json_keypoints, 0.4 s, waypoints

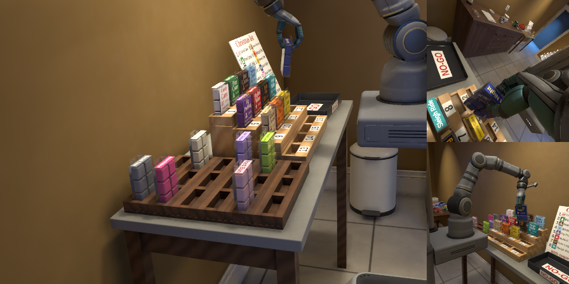R 399 -136 1075, 13 -4 -99, -95 -30 -12, 20, tips 13 23 104, 18 56 105, 3 56 105. Base. Camera 128 1277 1259, 35 -88 -32, -94 -33 -10
{"arm": {"points": [382.9, -131.2, 1193.5, 418.1, -130.3, 1077.0, 379.9, -142.3, 1072.4], "thumb": [13.5, 23.0, 104.5], "index": [17.9, 55.8, 105.1], "middle": [3.4, 56.0, 105.4]}, "base": [0.0, 0.0, 0.000]}

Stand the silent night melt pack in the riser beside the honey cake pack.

{"arm": {"points": [384.1, -164.3, 1121.6, 412.0, -174.6, 1004.7, 386.9, -175.4, 1001.5], "thumb": [14.0, 35.2, 100.9], "index": [17.5, 47.7, 103.0], "middle": [3.5, 51.0, 103.8]}, "base": [0.0, 0.1, 0.000]}
